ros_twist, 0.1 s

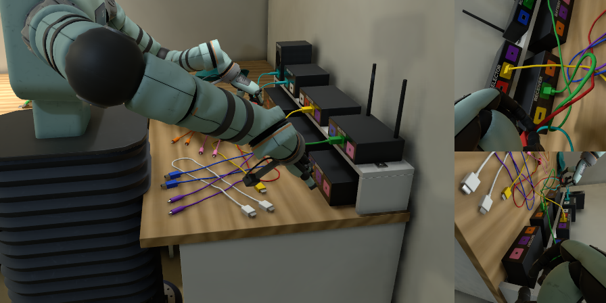R 504 -340 119, 61 -11 -79, 18 98 0, 8, tips 15 24 90, 15 54 91, 5 36 62. L 484 134 105, 21 23 -95, -87 49 -7, 0, tips 14 -30 90, 16 -42 92, 6 -38 53. Base. Camera 233 -1032 531, 13 90 -43, 99 -15 -2

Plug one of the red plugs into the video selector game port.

right_twist: {linear: {x: 0.000, y: 0.000, z: 0.000}, angular: {x: 0.00, y: 0.00, z: 0.00}}
right_gripper: {position: 0.008}
right_thumb: {thumb_x: 0.000, thumb_y: 0.000, thumb_z: 0.000}
right_index: {index_x: 0.000, index_y: 0.000, index_z: 0.000}
right_middle: {middle_x: 0.000, middle_y: 0.000, middle_z: 0.000}
left_twist: {linear: {x: 0.057, y: -0.072, z: 0.050}, angular: {x: 0.03, y: 0.03, z: -1.29}}
left_gripper: {position: 0.000}
left_thumb: {thumb_x: 0.000, thumb_y: 0.000, thumb_z: 0.000}
left_index: {index_x: 0.000, index_y: 0.000, index_z: 0.000}
left_middle: {middle_x: 0.000, middle_y: 0.000, middle_z: 0.000}
cmd_vel: {linear: {x: 0.000, y: 0.000}, angular: {z: 0.00}}
